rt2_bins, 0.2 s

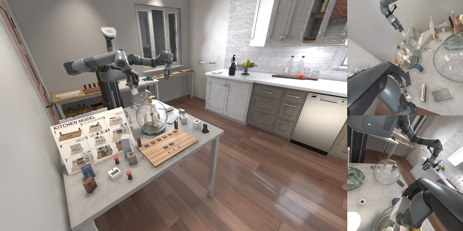R 508 -242 1238, 0 0 -100, -16 99 0, 41, tips 16 17 124, 26 74 125, 6 74 124, -14 42 57. L 512 252 1201, 2 0 -100, -31 95 -1, 66, tips 16 -6 124, 27 -88 125, 6 -88 125, -13 -40 67. Base. Camera 1323 -1043 1524, -45 77 -45, 87 48 -5

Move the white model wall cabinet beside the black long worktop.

0 123 145 118 130 128 108 187 128 128 128 128 128 128 128 128 128 128 128 128 128 128 128 128 128 128 79 128 128 128 128 128 128 128 128 128 128 128 128 128 128 128
